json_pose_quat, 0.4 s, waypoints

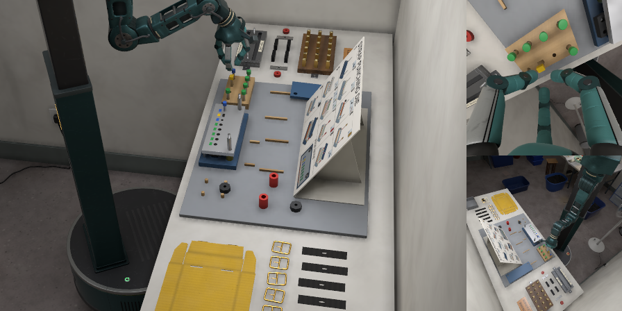R 377 -58 128, -1 -1 -100, -100 -1 1, 24, tips 0 -20 153, 17 10 153, -18 10 153. Base. Camera -193 -1729 1358, 24 70 -68, 94 -34 -2
{"arm": {"position": [0.377, -0.058, 0.128], "rotation": [0.007, 0.711, -0.703, 0.000], "gripper": 0.024, "thumb": [0.000, -0.020, 0.153], "index": [0.017, 0.010, 0.153], "middle": [-0.018, 0.010, 0.153]}, "base": [0.000, 0.000, 0.000]}

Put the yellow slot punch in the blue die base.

{"arm": {"position": [0.379, -0.054, 0.073], "rotation": [-0.003, 0.707, -0.707, 0.003], "index": [0.018, 0.010, 0.153]}}
